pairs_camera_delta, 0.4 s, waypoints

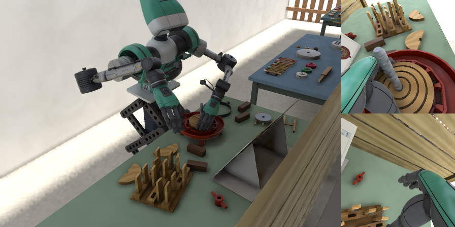R 6 28 1094, 4 86 51, 53 42 -74, 96, tips 15 -12 123, 21 106 124, 4 106 125, -13 107 122, -28 104 102. L 163 42 1576, -33 75 57, 32 -48 82, 96, tips 15 22 118, 21 -116 118, 4 -113 121, -12 -108 120, -28 -107 101. Base. Camera 1695, -3 -86 -52

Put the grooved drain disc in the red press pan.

R: position x=+0 y=+0 z=+1 rotation rx=+0.4 ry=+0.0 rz=+0.0 | L: position x=+1 y=+8 z=+6 rotation rx=+0.0 ry=-0.5 rz=+0.0 thumb thumb_x=-4 thumb_y=-16 thumb_z=+4 index index_x=-3 index_y=+19 index_z=+6 middle middle_x=+2 middle_y=+9 middle_z=+2 ring ring_x=+2 ring_y=+8 ring_z=+2 | base forward=+1 left=+0 turn_left=+0.0
